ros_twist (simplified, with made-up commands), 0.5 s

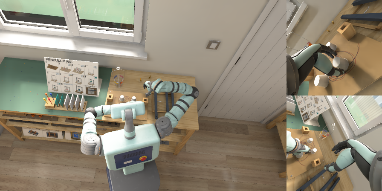R 382 -203 311, 0 -1 -100, 98 18 0, 50, tips 13 8 105, 20 70 105, 5 71 106. L 405 -108 53, 0 0 -100, -94 35 0, 49, tips 13 -8 104, 20 -70 105, 5 -70 105. Base. Camera -348 122 1486, 50 -20 -84, -27 -96 7

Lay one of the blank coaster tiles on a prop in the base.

right_twist: {linear: {x: 0.000, y: 0.000, z: 0.000}, angular: {x: 0.00, y: 0.00, z: 0.00}}
right_gripper: {position: 0.050}
right_thumb: {thumb_x: 0.000, thumb_y: 0.000, thumb_z: 0.000}
right_index: {index_x: 0.000, index_y: 0.000, index_z: 0.000}
right_middle: {middle_x: 0.000, middle_y: 0.000, middle_z: 0.000}
left_twist: {linear: {x: 0.037, y: 0.040, z: 0.142}, angular: {x: 0.08, y: -0.08, z: -0.56}}
left_gripper: {position: 0.021}
left_thumb: {thumb_x: 0.001, thumb_y: -0.035, thumb_z: -0.004}
left_index: {index_x: -0.002, index_y: 0.027, index_z: -0.002}
left_middle: {middle_x: 0.000, middle_y: 0.025, middle_z: -0.003}
cmd_vel: {linear: {x: 0.000, y: 0.000}, angular: {z: 0.000}}
